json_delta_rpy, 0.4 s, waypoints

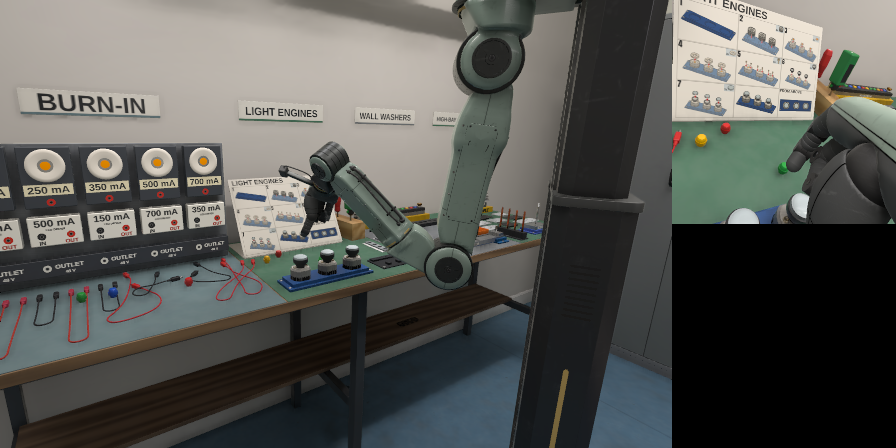R 505 -37 967, 30 -3 -95, 33 -93 13, 38, tips 20 17 138, 20 95 140, 8 53 90, -13 49 80. Base. Camera -24 826 1233, 44 -86 -24, -89 -46 2

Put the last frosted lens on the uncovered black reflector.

{"done": true}
